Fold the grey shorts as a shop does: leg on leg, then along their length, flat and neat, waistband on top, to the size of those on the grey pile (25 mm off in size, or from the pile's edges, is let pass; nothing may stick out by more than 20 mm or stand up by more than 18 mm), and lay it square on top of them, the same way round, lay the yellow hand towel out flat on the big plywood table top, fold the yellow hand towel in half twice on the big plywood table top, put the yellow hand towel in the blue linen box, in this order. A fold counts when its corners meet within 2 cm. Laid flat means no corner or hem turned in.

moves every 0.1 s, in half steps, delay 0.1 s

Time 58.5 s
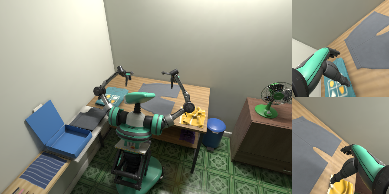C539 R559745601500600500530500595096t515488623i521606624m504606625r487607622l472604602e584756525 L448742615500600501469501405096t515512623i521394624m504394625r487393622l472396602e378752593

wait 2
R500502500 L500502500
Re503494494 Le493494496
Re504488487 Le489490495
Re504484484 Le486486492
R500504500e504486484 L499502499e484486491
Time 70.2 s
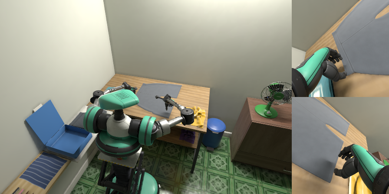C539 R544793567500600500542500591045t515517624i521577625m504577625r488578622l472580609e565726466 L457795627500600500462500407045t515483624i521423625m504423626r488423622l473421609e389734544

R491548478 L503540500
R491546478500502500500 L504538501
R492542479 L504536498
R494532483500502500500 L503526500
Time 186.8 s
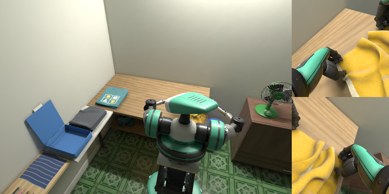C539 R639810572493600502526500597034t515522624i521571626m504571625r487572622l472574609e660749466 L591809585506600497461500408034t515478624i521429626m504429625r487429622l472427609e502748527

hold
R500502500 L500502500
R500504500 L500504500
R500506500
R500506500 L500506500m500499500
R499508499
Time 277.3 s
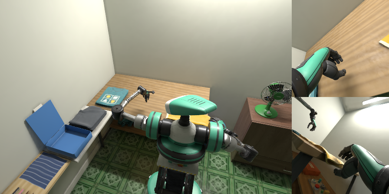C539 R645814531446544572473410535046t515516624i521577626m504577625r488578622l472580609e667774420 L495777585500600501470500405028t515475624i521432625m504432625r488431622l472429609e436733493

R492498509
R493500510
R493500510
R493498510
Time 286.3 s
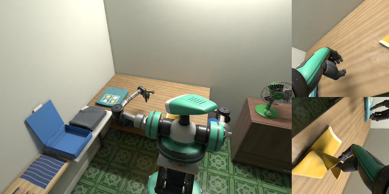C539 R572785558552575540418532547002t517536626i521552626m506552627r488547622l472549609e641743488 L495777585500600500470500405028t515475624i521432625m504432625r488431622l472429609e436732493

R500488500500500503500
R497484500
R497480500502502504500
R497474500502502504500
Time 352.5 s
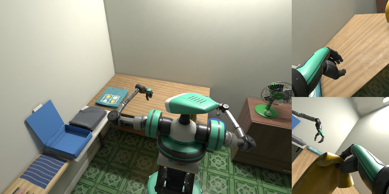C539 R610759542431556546454417531005t517535625i522555627m507554627r487545621l472549609e668765433 L499757565505600507446509417026t515474625i521432625m504433625r487432622l472430609e431736481

hold
hold
hold
hold
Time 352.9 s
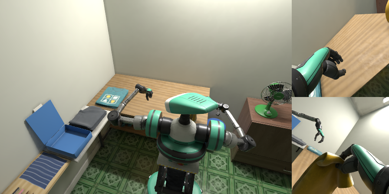C539 R610759542431556546454417531005t517535625i522555627m507554627r487545621l472549609e668765433 L499757565505600507446509417026t515474625i521432625m504433625r487432622l472430609e431736481

hold
hold
R500496500500502500500
R500492500500506500500e498504493
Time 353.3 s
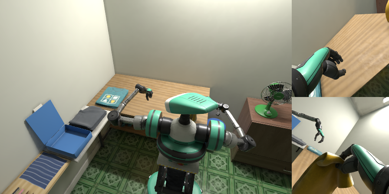C539 R610759542431556546454417532005t517535625i522555627m507554627r487545621l472549609e668765433 L499757565505600507446509417026t515474625i521432625m504433625r487432622l472430609e431736481

R500490500501510501500e500502489
R499488501501514501500e502498486
R496482502503516503500
R496482504503520503500
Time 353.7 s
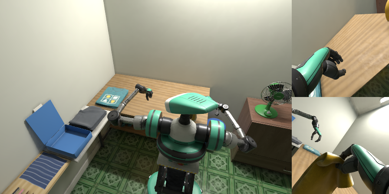C539 R610756543435555553458416535005t517535625i522555627m507554627r487545621l472549609e668765430 L499757565505600507446509417026t515474625i521432625m504433625r487432622l472430609e431736481

R494482506503522503500
R494482506503520503500
R494482506503520503500
R495484509504522501500
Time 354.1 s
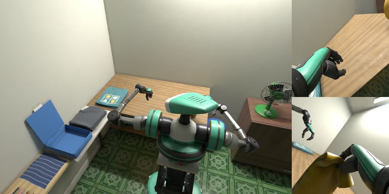C539 R609752544443553563465415540005t516535625i522555627m507554628r487545621l472549609e670762427 L499757565505600507446509417026t515474625i521432625m504433625r487432622l472430609e431736481

R493486510503522500500
R493486510500520500500
R492484512500520500500
R492484512501522501500
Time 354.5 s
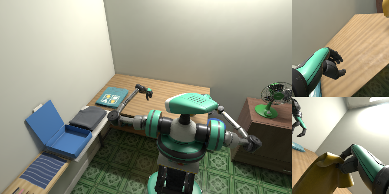C539 R608749547453552571472415544005t516535625i522555627m508554628r487546621l472549609e673755427 L499757565505600507446509417026t515474625i521432625m504433625r487432622l472430609e431736481

R492484514501522501500
R493486516500522500500
R495488517500522500500
R492490517499522499500
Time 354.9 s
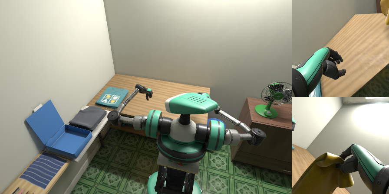C539 R607746551465552578479414547005t515535625i522554627m508555628r487546621l472549609e676742432 L499757565505600507446509417026t515474625i521432625m504433625r487432622l472430609e431736481

R489490517499522499500
R488490519499522499500e498480537
R486492517500522500500
R486490517500522500500
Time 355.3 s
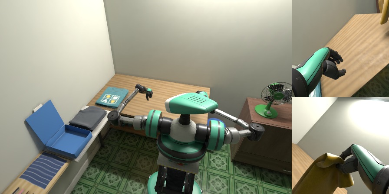C539 R605745555478552582487415551005t515535625i522554627m508555628r487546621l472549609e676738439 L499757565505600507446509417026t515474625i521432625m504433625r487432622l472430609e431737481

R483490517499520499500
R482490516499520499500
R481492515499522501500
R479492516499522501500
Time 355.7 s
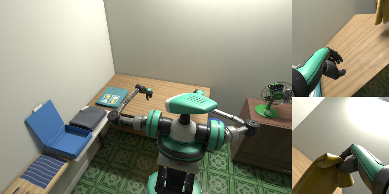C539 R601743559491554584495416553005t515535625i522554627m508555628r487546621l472549609e673739449 L499757565505600507446509417026t515474625i521432625m504433625r487432622l472430609e431737481

R475490518499522499500
R475492518499522499500
R472492518497522500500
R469492518497522500500e463498562
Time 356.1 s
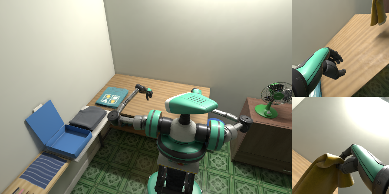C539 R597742562504555583503416555005t514535625i522554627m508555628r487546621l472549609e666740461 L499757565505600507446509417026t515474625i521432625m504433625r487432622l472430609e431737481

R467492518497520500500e456496563
R465492519497520500500e449500562
R464494521499522501500e445502561
R464492518500522500500
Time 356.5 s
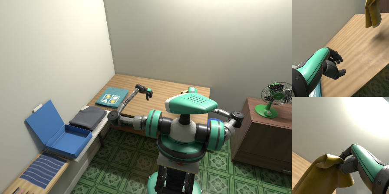C539 R590740566517557581512418555005t514534625i522554627m508555628r487546621l472549609e656740474 L499757565505600507446509417026t515474625i521432625m504433625r487432622l472430609e431736481

R466494515499518499500
R471494514499514499500
R478496509500512500500
R485498505500508500500
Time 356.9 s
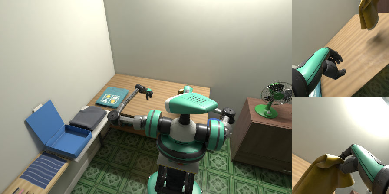C539 R584740569526557578518418554005t514534625i522553627m508555628r487546621l472549609e646740483 L499757565505600507446509417026t515474625i521432625m504433625r487432622l472430609e431736481

R493498502500504500500
hold
R500498500
hold
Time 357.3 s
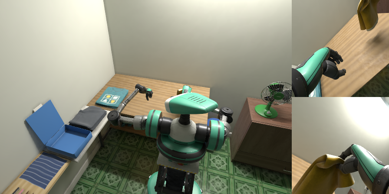C539 R583739569528557577519418554005t514534625i522553627m508555628r487546621l472549609e644740484 L499757565505600507446509417026t515474625i521432625m504433625r487432622l472430609e431736481

R500500500
hold
hold
hold
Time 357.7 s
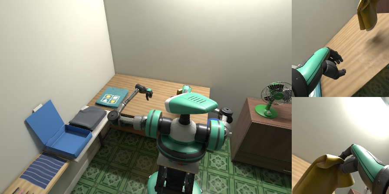C539 R583740570527557577519418554005t514534625i522553627m508555628r487546621l472549609e644740484 L499757565505600507446509417026t515474625i521432625m504433625r487432622l472430609e431736481

hold
hold
hold
hold
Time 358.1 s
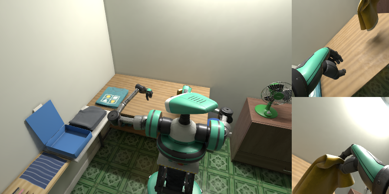C539 R583740570527557577519418554005t514534625i522553627m508555628r487546621l472549609e644740484 L499757565505600507446509417026t515474625i521432625m504433625r487432622l472430609e431736481

hold
hold
hold
hold
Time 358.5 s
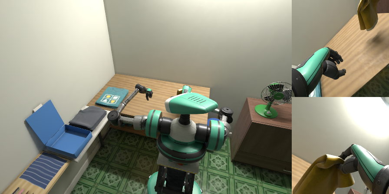C539 R583740570527557577519418554005t514534625i522553627m508555628r487546621l472549609e644740484 L499757565505600507446509417026t515474625i521432625m504433625r487432622l472430609e431736481

hold
hold
hold
hold
hold
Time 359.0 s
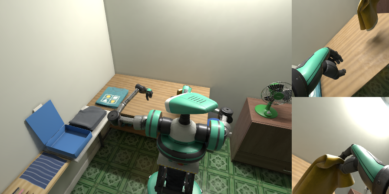C539 R583740570527557577519418554005t514534625i522553627m508555628r487546621l472549609e644740484 L499757565505600507446509417026t515474625i521432625m504433625r487432622l472430609e431736481

hold
hold
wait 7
B500501503
B500503511
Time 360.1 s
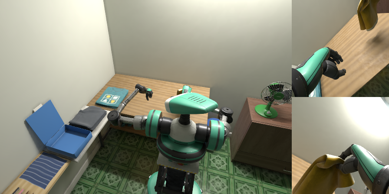C539 R583740570527557577519418554005t514534625i522553627m508555628r487546621l472549609e644740484 L499757565505600507446509417026t515474625i521432625m504433625r487432622l472430609e431736481

B500507522
B501511534
B501515545
B500518555
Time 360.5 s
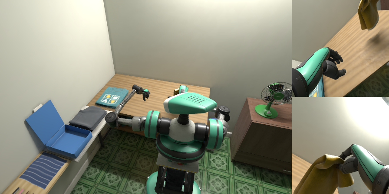C539 R569740573521557579515418555005t514534625i522553627m508555628r487546621l472549609e634740494 L486756562504600508452509413026t515474625i521432625m504433625r487432622l472430609e422736471

B500520563
B500522570
B500524575
B500525578
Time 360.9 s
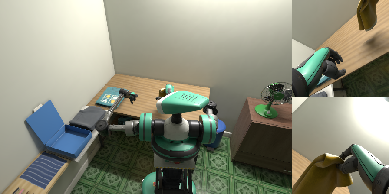C539 R537740577508557582506418557005t514534625i522553627m508555628r487546621l472549609e617740508 L457757553503600508467509406026t515474625i521432625m504433625r487432622l472430609e411736454

B500526580
B500526580
B500525577
R501498499500500500500 B500523572
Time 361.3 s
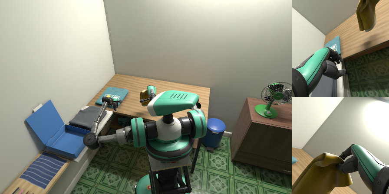C539 R487740572487557581490418557005t515534625i522554627m508555628r487546621l472549609e578740527 L415757527501600509493509401026t515474625i521432625m504433625r487432622l472430609e396736416

B500521566
B501518558
R504498498 B501515548
B500512538
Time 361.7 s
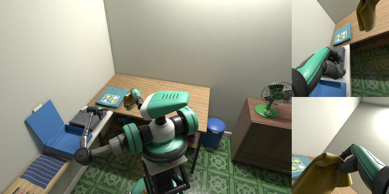C539 R453740560472558577480418554005t515535625i522554627m508555628r487546621l472549609e552740533 L391757503500600509511509401026t515474625i521432625m504433625r487432622l472430609e393736393

B500509527
B500505515
B501502507
B504501510
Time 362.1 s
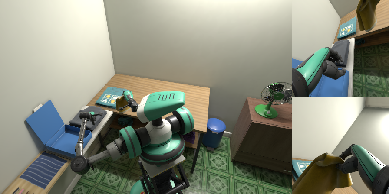C539 R441740554467557575476418552005t515535625i522554627m508555628r487546621l472549609e544740534 L383757493499600509518509402026t515474625i521432625m504433625r487432622l472430609e392736385

R501500501 B508502521
B512504534
B515505545
B518506554
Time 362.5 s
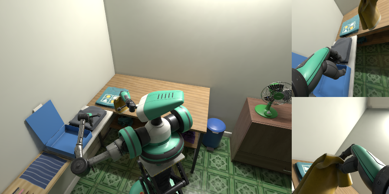C539 R432739552462557573474418551005t515535625i522554627m508555628r487546621l472549609e536740538 L378756488498600509524509403026t515474625i521432625m504433625r487432622l472430609e393736380

B521508563
B523509570
B525509575
B526509578
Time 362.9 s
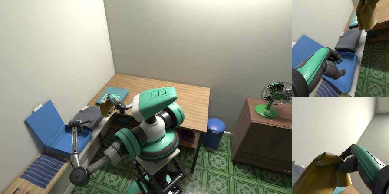C539 R400740539448558563463418545005t516535625i522554627m508555628r487545621l472549609e500740548 L360757465496600508544509410026t515474625i521432625m504433625r487432622l472430609e399736361

B527510580
B526510579
B525510576
B524509572
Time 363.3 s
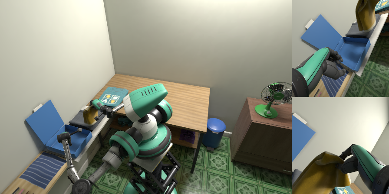C539 R368740517435558549454418535005t516535625i522554627m508555628r487545621l472549609e464740549 L347757437495600507563509423026t515474625i521432625m504433625r487432622l472430609e408736344

B522508566
B519507558
B516506548
B513504538
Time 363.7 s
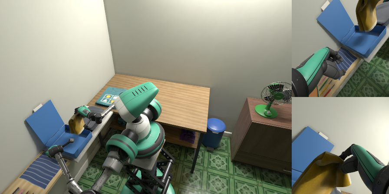C539 R347740495427558537448418526005t517535625i522554627m508555628r488545621l472549609e437740545 L341757411493600506576509436026t515474625i521432625m504433625r487432622l472430609e418736332

B509503527
B505502515
hold
hold
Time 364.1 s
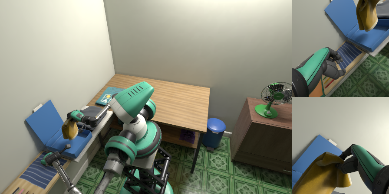C539 R340740486425558532447418522005t517535625i522554627m508555628r488545621l472549609e429740542 L340757402493600506581509441026t515474625i521432625m504433625r487432622l472430609e421736329

hold
hold
hold
hold
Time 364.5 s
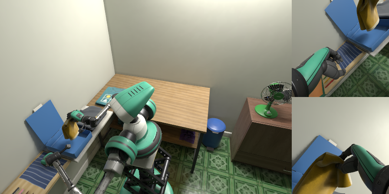C539 R340740486425558531447418522005t517535625i522554627m508555628r488545621l472549609e429740542 L340757402493600506581509441026t515474625i521432625m504433625r487432622l472430609e421736329

hold
hold
hold
hold
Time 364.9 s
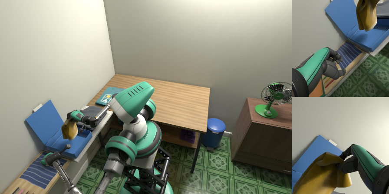C539 R341740486425558532447418522005t517535625i522554627m508555628r488545621l472549609e429740542 L340757402493600506580509441026t515474625i521432625m504433625r487432622l472430609e421736329

hold
hold
hold
hold
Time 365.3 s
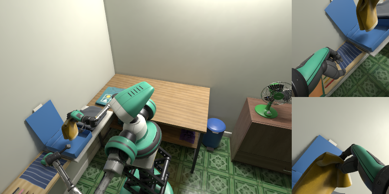C539 R341740486425558532447418522005t517535625i522554627m508555628r488545621l472549609e429740542 L340757402493600506580509441026t515474625i521432625m504433625r487432622l472430609e421736329

hold
hold
hold
hold
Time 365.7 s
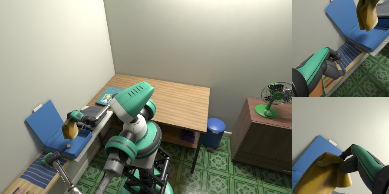C539 R341740486425558532447418522005t517535625i522554627m508555628r488545621l472549609e429740542 L340757402493600506580509441026t515474625i521432625m504433625r487432622l472430609e421736329

hold
hold
hold
hold
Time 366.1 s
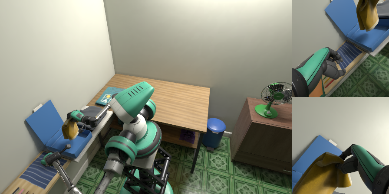C539 R341740486425558532447418522005t517535625i522554627m508555628r488545621l472549609e429740542 L340757402493600506580509441026t515474625i521432625m504433625r487432622l472430609e421736329

hold
hold
hold
hold
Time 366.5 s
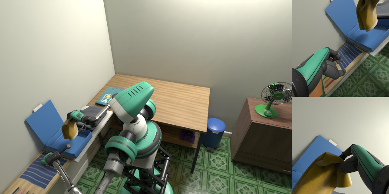C539 R341740486425558532447418522005t517535625i522554627m508555628r488545621l472549609e429740542 L340757402493600506580509441026t515474625i521432625m504433625r487432622l472430609e421736329

hold
hold
hold
hold
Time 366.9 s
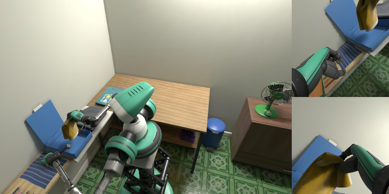C539 R341740486425558532447418522005t517535625i522554627m508555628r488545621l472549609e429740542 L340757402493600506580509441026t515474625i521432625m504433625r487432622l472430609e421736329

hold
R496498502
R490498502
R483500503
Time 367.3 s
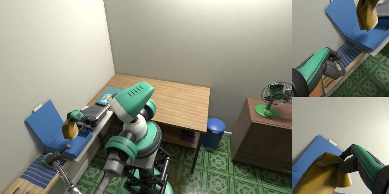C539 R340740486425558532447418522005t517535625i522554627m508555628r488545621l472549609e429740542 L340757402493600506580509441026t515474625i521432625m504433625r487432622l472430609e421736329

R477500503
R472500506
R469500506
R466502507
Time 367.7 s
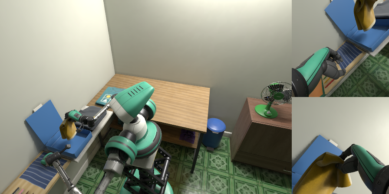C539 R335740487425558532447418522005t517535625i522554627m508555628r488545621l472549609e428741541 L340757402493600506580509441026t515474625i521432625m504433625r487432622l472430609e421736329

R466502507
R466502507e493494490
R468502508e494492492
R469504506e494496492
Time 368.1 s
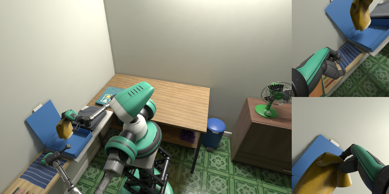C539 R327740488425558532447418522005t517535625i522554627m508555628r488545621l472549609e426740538 L340757402493600506580509441026t515474625i521432625m504433625r487432622l472430609e421736329

R469506506e493500490
R469504506e493500490
R469504509e494500489
R471506508e494500489
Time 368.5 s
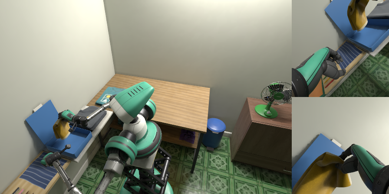C539 R320742490425558532447418522005t517535625i522554627m508555628r488545621l472549609e425740536 L340757402493600506580509441026t515474625i521432625m504433625r487432622l472430609e421736329

R469508506
R468510508
R468512508
R468516508
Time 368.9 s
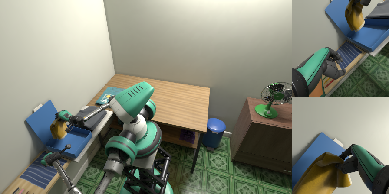C539 R313744491425558532447418522005t517535625i522554627m508555628r488545621l472549609e423740532 L340757402493600506580509441026t515474625i521432625m504433625r487432622l472430609e421736329

R469518509
R473520508
R476522508
R482522505
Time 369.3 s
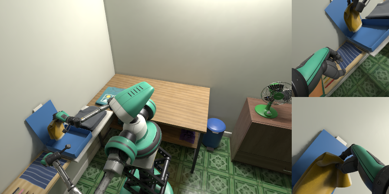C539 R306748493425558532447418522005t517535625i522554627m508555628r488545621l472549609e422742528 L340757402493600506580509441026t515474625i521432625m504433625r487432622l472430609e421736329

R487524505
R492528503e498504493
R494530503
R496526502
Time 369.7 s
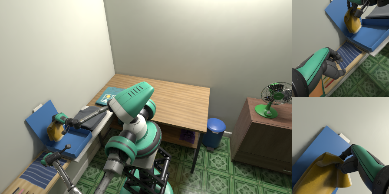C539 R304754494425558532447418522005t517535625i522554627m508555628r488545621l472549609e421743526 L340757402493600506580509441026t515474625i521432625m504433625r487432622l472430609e421736329

R497526500
R500518500
R500514500
hold
